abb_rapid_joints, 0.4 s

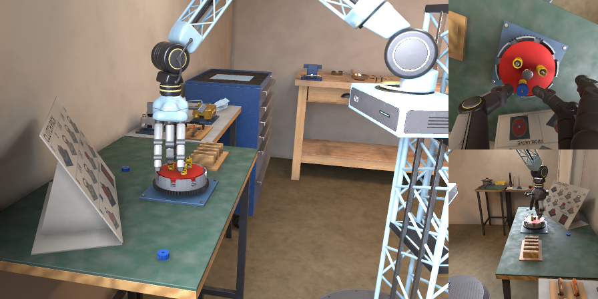R joints 24 50 33 102 140 -41 121, 732 4 963, 0 -1 -100, -1 100 -1, 37, tips 0 -32 176, 30 107 170, 0 28 178, -30 107 170. Torso joints 630. Base. Camera 664 1191 1353, -7 -95 -30, -100 6 3
MoveAbsJ [23.9,49.5,33.4,101.9,139.8,-41.1,121.0], vmax, fine, tool0;
g_MoveTo 36.7;
Set_thumb [0.0,-31.9,175.6];
Set_index [30.3,106.7,170.0];
Set_middle [0.0,28.1,177.6];
Set_ring [-30.3,107.5,170.1];
Set_torso [629.7];
Set_base [0.0,0.0,0.0];

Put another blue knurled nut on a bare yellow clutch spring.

MoveAbsJ [26.9,47.9,37.6,101.2,139.8,-45.2,111.3], vmax, fine, tool0;
g_MoveTo 37.4;
Set_thumb [0.0,-32.4,175.4];
Set_index [30.3,123.2,157.9];
Set_middle [0.0,29.5,177.7];
Set_ring [-30.3,124.2,157.4];
